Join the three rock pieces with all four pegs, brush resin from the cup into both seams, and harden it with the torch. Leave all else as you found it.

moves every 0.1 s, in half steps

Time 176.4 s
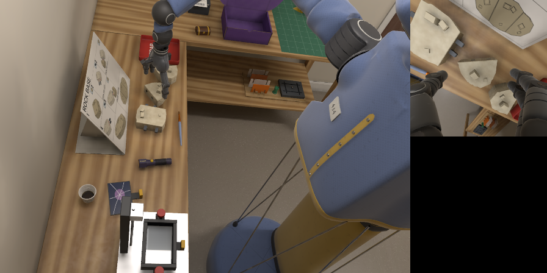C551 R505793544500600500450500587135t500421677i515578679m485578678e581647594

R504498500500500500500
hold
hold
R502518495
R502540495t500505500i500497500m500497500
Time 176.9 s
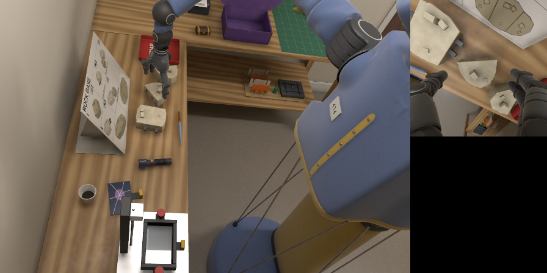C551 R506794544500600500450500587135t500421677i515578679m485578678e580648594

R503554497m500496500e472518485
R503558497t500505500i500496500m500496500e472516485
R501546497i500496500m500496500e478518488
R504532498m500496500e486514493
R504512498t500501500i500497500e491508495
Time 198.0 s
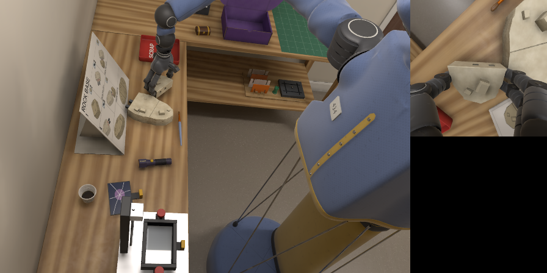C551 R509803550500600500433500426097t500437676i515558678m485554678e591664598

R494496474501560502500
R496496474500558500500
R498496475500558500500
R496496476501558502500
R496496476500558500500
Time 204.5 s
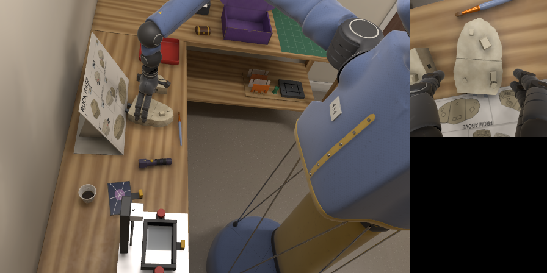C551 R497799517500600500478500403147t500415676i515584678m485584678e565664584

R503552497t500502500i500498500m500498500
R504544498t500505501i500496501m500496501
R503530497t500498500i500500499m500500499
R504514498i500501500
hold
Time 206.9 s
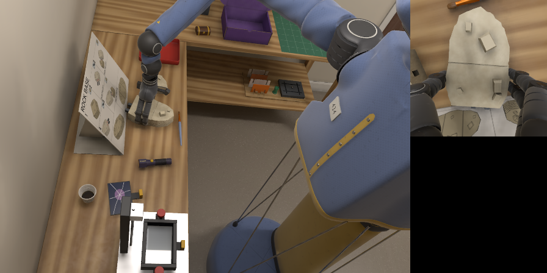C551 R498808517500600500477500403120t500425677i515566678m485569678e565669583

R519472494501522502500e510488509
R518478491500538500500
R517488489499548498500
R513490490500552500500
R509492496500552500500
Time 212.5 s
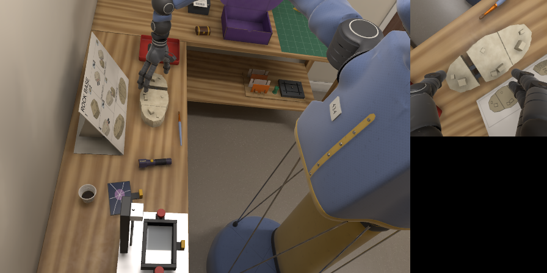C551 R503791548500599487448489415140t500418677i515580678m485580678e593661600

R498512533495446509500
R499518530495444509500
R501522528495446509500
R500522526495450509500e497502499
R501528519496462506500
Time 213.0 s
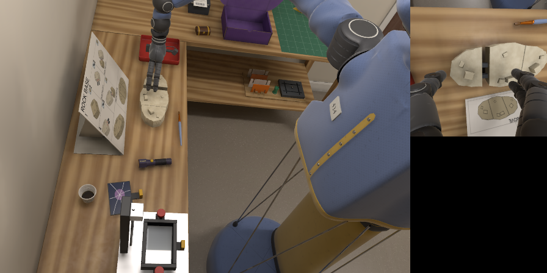C551 R502797556500598482495482402140t500418677i515580678m485580678e595662600

R500540511499480503500
R503544501503492501500t500504500i500498500m500498500
R502536495507498501500t500511502i500493502m500492502
R503520492t500506500i500495500m500495500
R503508490t500501500i500499500m500499500
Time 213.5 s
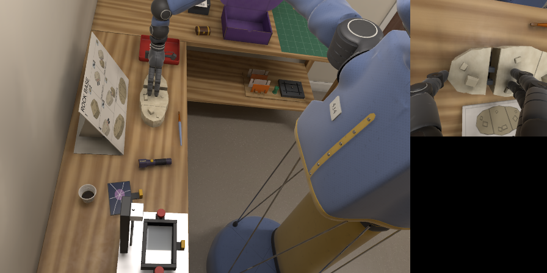C551 R502805556500599483501483402131t500424677i515578678m485577678e592665599

R505508491t500504501i500494501m500494501
R504510490503500501500t500518503i500485503m500484503
R504510488503500501500t500522502i500482503m500482503
R504512488t500532501i500474503m500474503
R504514488502500499500t500521502i500481503m500481503
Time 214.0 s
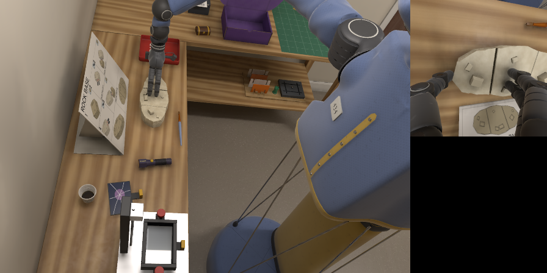C551 R502805555500598480502480402115t500435679i515572679m485572679e592665599

R503518492500502500500t500522500i500479502m500479502
R504518494500502500500t500521500i500479502m500479502
R503520492500500500500t500527497i500474500m500473500
R504520490502500499500t500521498i500478500m500478500
Rt500524497i500477499m500476499
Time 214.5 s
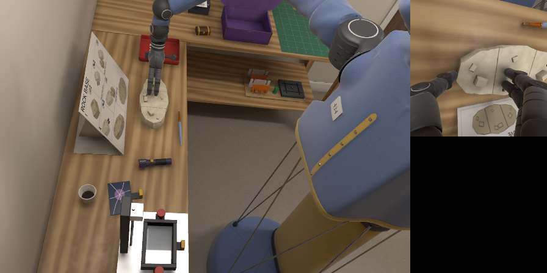C551 R502806554500596473501473404098t500443678i515564679m485563679e592666599

R506520493t500523497i500478499m500477499
Rt500529495i500473498m500473498
Rt500530495i500472498m500472498
Rt500527495i500474498m500474498
Rt500520497i500480499m500480499
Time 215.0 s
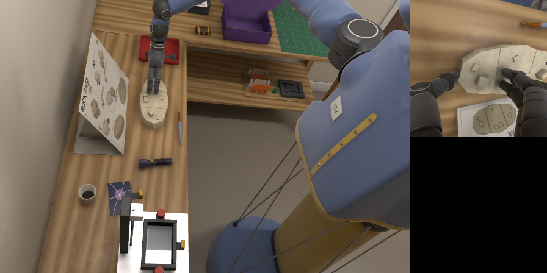C551 R502806554500596472501472404089t500446677i515557677m485557678e593666599

Rt500495500i500499501m500499501
Rt500494500m500499501
Rt500494500
hold
Rt500500499
Rt500501500
Rt500502500i500499502
hold
R507512495
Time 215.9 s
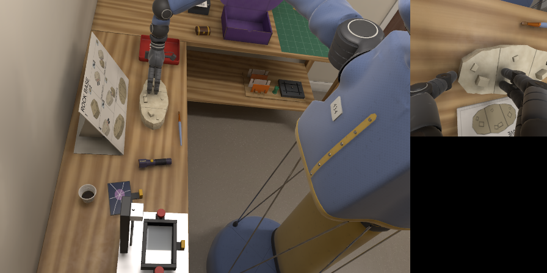C551 R502806554500596471501471404093t500442676i515557677m485557678e593666599

R507500497
R508482499513500501500i500498502m500498501
R507458501514500503500
R504440500518500508500i500499500m500499500e519476510
R504436498526502511500i500500499m500501500e514476507
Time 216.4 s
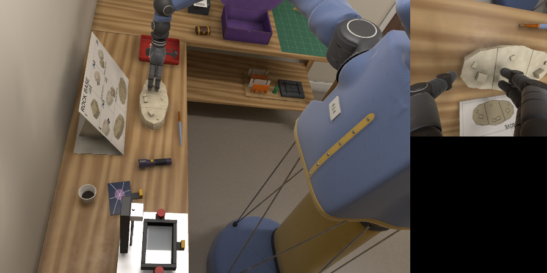C551 R502799555497598480502480402091t500442677i515556679m485556679e596663601

R503444497529502512500t500490500i500510499m500510500
R505456496527502513500t500482500i500519499m500519499
R503472497521500509500t500477500i500526499m500525499
R501486497510500504500t500477500i500522500m500522500
Rt500486501
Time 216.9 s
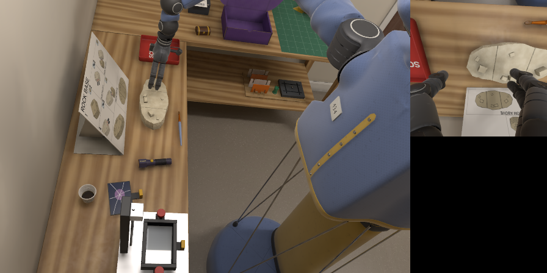C551 R502789555488599499501500400140t500418677i515581678m485581678e599660602

Rt500493501i500510500m500510500
Rt500494499
Rt500496499
hold
hold
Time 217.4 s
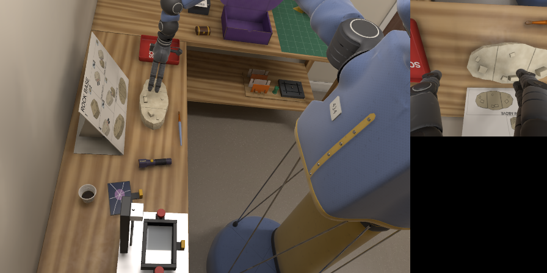C551 R503790555488599499501500400152t500407676i515591678m485591678e599660602

Ri500499500
hold
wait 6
R502474495501502502500t500509500i500492500m500491500
R508458488502508504500t500513500i500488500m500488500
R521472466503522512500i500489499m500489499
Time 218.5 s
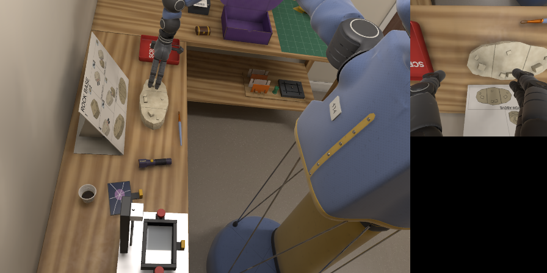C551 R503785553486599501496500400140t500418677i515580679m485581679e601659603

R534498441504538520500t500509499i500490499m500490499
R541510427505546524500t500507500i500490500m500489500
R543514424504550524500t500507500i500488500m500488500
R544516422498550522500t500506500i500488500m500488500e478508494
R544516422492550516500t500507500i500489500m500489500e467508488
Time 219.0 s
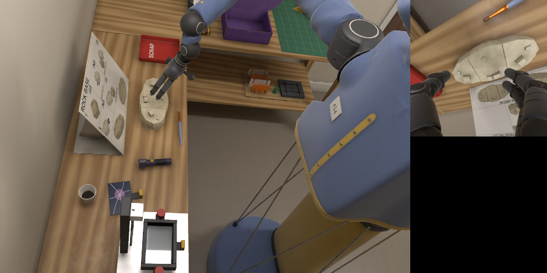C551 R514788534469594513454497411113t500429677i515564678m485564678e600662602

R544516422486552512500t500507500i500488500m500488500
R545518421481552508500t500508500i500488500m500488500
R545516421478550505500t500509500i500488500m500488500
R544516422477550501500t500509500i500488495m500488495
R541516425480550493500t500509500i500488490m500488490
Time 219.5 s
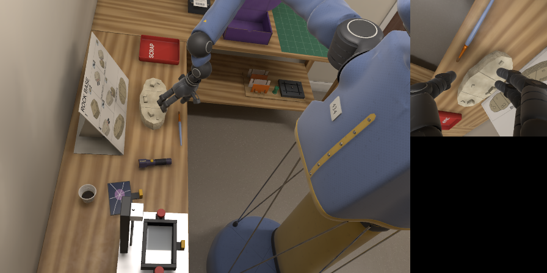C551 R525794514471595511418482445082t500441677i515545676m485545676e588667597

R537514427481548484500t500509500i500487484m500487484e434510466
R535514432482548477500t500509500i500489487m500489487e434504466
R533512437482546473500t500511493i500490491m500490491
R527510444483538475500t500512489i500490497m500490497
R524508453486532477500t500512485i500494499m500490499
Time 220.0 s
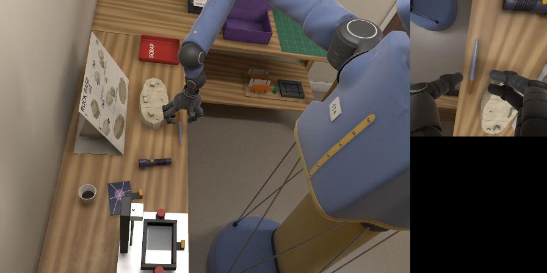C551 R534798497494600503401495485047t500458669i515528660m485528660e572669588

R518514471491522484500t500512488i500495500m500495500
R509518485495510493500t500510492i500495500m500495500
R504512494t500508497i500495500
Rt500506499
Rt500505500
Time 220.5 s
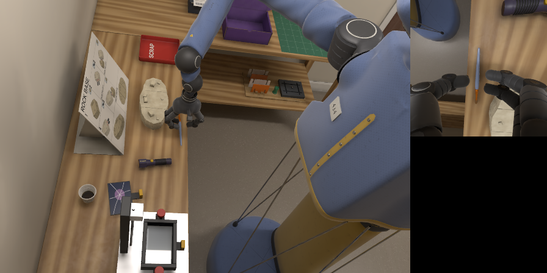C551 R536801494499600500400500492027t500472659i515522660m485522660e569672586

Rt500502500
R502500499t500506498i500496498m500496498
R502514499t500501500i500499500m500499500
R503532501t500507497i500495498m500495498
R503546503499498498500t500501501i500502501m500502501
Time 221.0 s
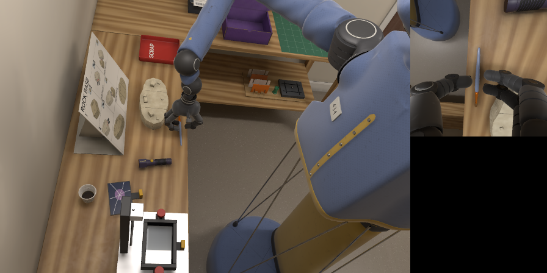C551 R536806495500600500400500492018t500478657i515518659m485518659e569674586

R503550503t500501501m500502501e498516496
R504546500
R504536498
R504526498
R502516499
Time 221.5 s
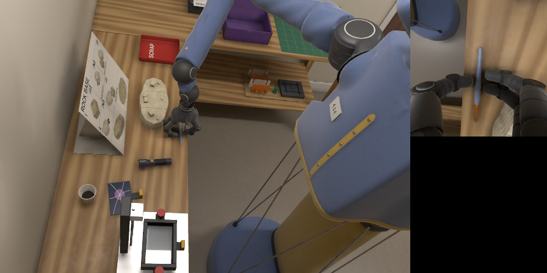C551 R536817495501600500400501491021t500478658i515521660m485521660e568678584

hold
hold
Rt500504500i500496500m500496500
Rt500505500i500495500m500495500
hold
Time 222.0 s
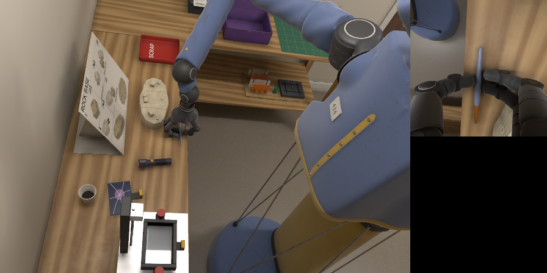C551 R536817495500600500400500491014t500481658i515517660m485517660e568679584

Rt500503500i500495500m500495500
Rt500503500i500495500m500495500
Rm500495500
Rt500503500i500495500m500495500
Rt500499500i500500501m500500501
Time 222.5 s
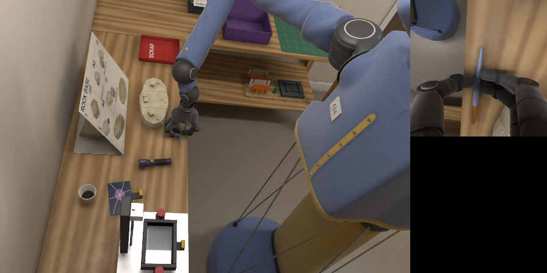C551 R536817495500600500400500491006t500484659i515512660m485512660e568679584

Rt500506496i500495497m500496497
Rt500513492i500490494m500490494
Rt500516490i500488492m500488492
R501490497t500513492i500490494m500489494
R501480497t500514491i500488494m500488494
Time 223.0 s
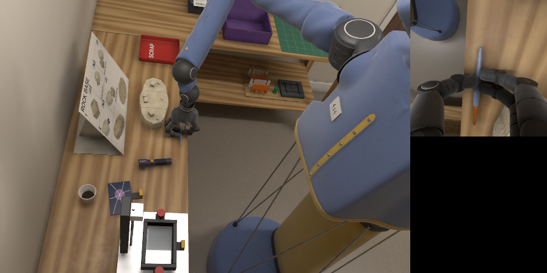C551 R536817495500600500400500491002t500486657i515511659m485511658e568679584

R502476499t500515491
R502478499m500487494
Rt500516490i500487493
R503494497t500517490i500486493m500486493
R503496497
R501496497t500518489i500485492m500485492
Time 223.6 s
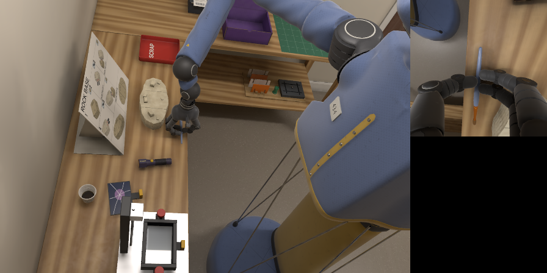C551 R536813495500600500400500491001t500487658i515510660m485510659e569677585

R501492497
R500474496
R495454487499502503500
R480450461490506506500
R464456433481510508500e498488501
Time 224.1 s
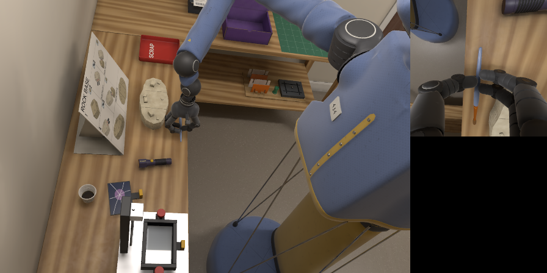C551 R534806491498600496400498493001t500487659i515510660m485510660e569675586

R454460419478512509500e491490495
R449462413476512510500
R449464413476512510500
R448464415474512511500
R447464418474512511500
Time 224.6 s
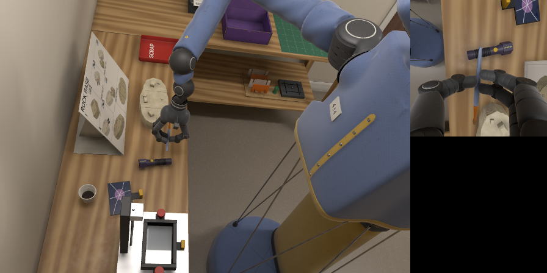C551 R520796468488597477401490506001t500487659i515510660m485510660e565675583

R443464419474512511500e493506494
R439466419473512509500
R438468422473512509500
R434468423473512509500
R433468426473512507500
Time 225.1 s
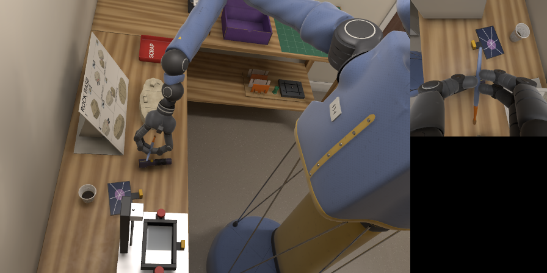C551 R503787447478588457403485520001t500487659i515510660m485510660e561678578

R430470429473512507500e488518487
R428472430471510508500
R426470429471510508500
R424472432473510507500
R423474434472510505500e480530473
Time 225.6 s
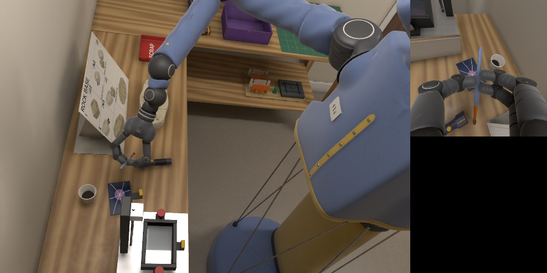C551 R482779427469574440406487532001t500487659i515510660m485510660e555684572

R422474435472510505500e480532472
R422474435470510506500e481538469
R422476437470508506500
R420474437472508505500
R422476437472508505500
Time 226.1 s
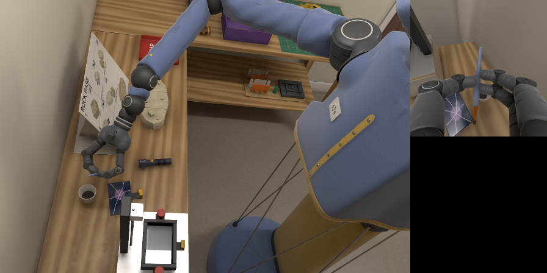C551 R460772410463555425409495541001t500487659i515510660m485510660e548693562

R429478443474508504500e480544456
R442484453478508505500e481534460
R461494468486506503500
R481508484492504501500
R493506494
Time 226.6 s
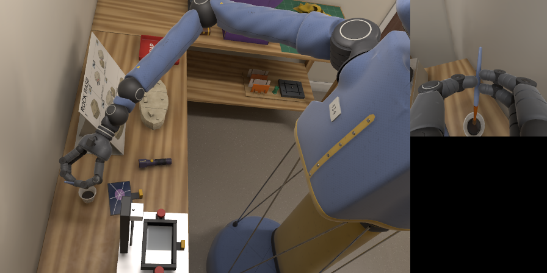C551 R446770399458542419411500546001t500487659i515510660m485510660e544701553

R499500498
hold
hold
R501518497
R503538497499500503500
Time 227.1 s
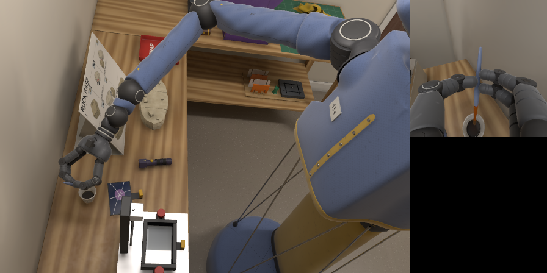C551 R446771398458541419411500546001t500487659i515510660m485510660e544703552

R506552500
R507554506e505526491
R507550508
R507540506
R507534506
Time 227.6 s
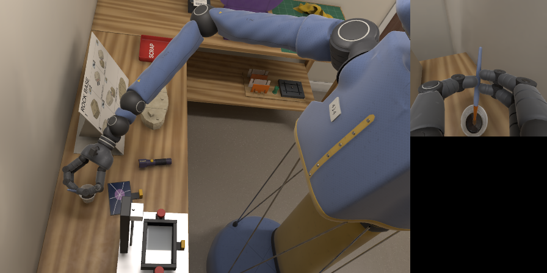C551 R447785400457540419411500546001t500487659i515510660m485510660e546710550

R506524504
R504512500
R502498499502500499500
R498482496
R497468493
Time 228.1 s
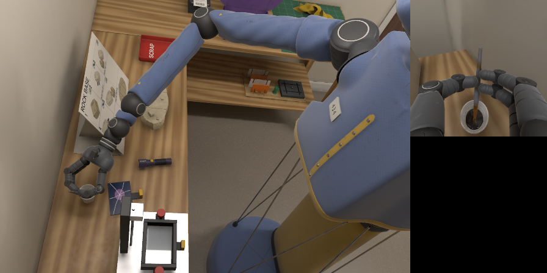C551 R447788401457541419411500546001t500487659i515510660m485510660e546711550

R499470492e494486500
R502478495e494488500
R503484497e498496501
R501486497e498496501
R500486496t500518487i500485490
